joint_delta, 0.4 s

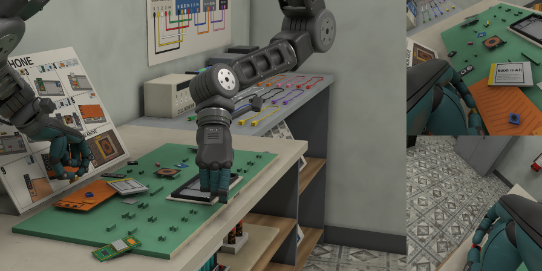R joints -12 35 -68 118 28 -54 -45, 40 10 30, -4 -1 -100, -30 96 0, 2, tips 18 34 106, 19 58 108, 6 45 64, -10 42 58. L joints 41 31 -83 86 87 -50 -50, 346 20 39, -23 2 -97, 8 100 0, 4, tips 17 -33 106, 18 -59 108, 6 -45 64, -10 -42 57. Torso joints 534. Base. Camera -336 1023 419, 37 -90 -24, -93 -38 -1

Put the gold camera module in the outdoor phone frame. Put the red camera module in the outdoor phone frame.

R685457432442721302220498t500502498i501496498m500500500r500499501 L500501500501500500501497t500497498i501503498m500500500r500501501 B500500500
